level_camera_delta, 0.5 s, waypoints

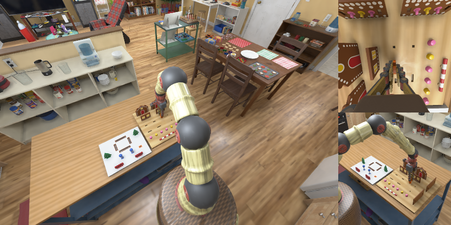R -63 915 706, -1 100 0, 53 1 -85, 7. Base. Camera 1846, 0 78 62, 100 0 0

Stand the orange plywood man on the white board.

R420467359500500500493 B500500500
